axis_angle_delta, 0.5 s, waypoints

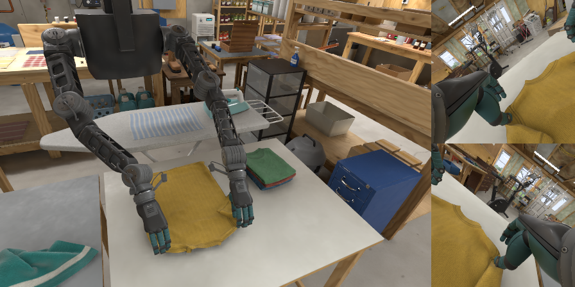R 779 -80 45, 23 0 -97, 97 6 23, 37, tips 15 21 124, 21 73 125, 4 73 125, -13 73 121. L 803 179 45, 22 -5 -97, -95 21 -23, 37, tips 15 -21 124, 21 -73 125, 4 -73 126, -13 -73 122. Base. Camera 1238 -170 740, -72 40 -57, 45 89 5

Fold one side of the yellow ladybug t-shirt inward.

right position: 0.0 -0.1 12.4; rotation: 0.18 0.85 -0.49 0.1; index: 0.0 0.1 0.0; middle: 0.1 0.0 0.0; ring: 0.0 0.0 0.0
left position: 0.0 0.0 12.4; rotation: 0.56 0.72 -0.41 0.1; thumb: 0.0 0.0 0.0; index: 0.0 -0.1 0.0; middle: 0.0 0.0 0.0; ring: 0.0 -0.1 0.0
base: 0.0 0.0 0.0
